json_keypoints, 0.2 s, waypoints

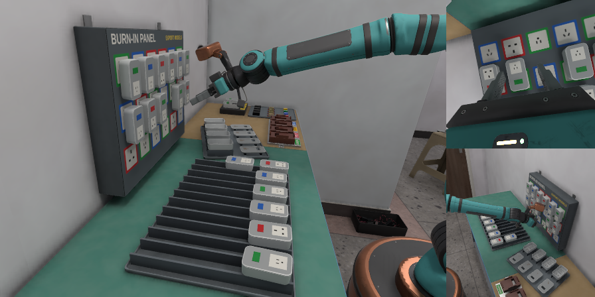R 771 -506 221, 78 -35 -52, 41 91 1, 68. Camera 927 427 437, -24 -89 -39, -97 25 4
{"arm": {"points": [677.0, -464.2, 283.8, 752.6, -545.9, 221.0, 788.7, -465.9, 221.7]}}

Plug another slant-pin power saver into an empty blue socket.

{"arm": {"points": [671.6, -429.8, 283.5, 722.1, -500.5, 189.7, 759.1, -421.0, 190.8]}}
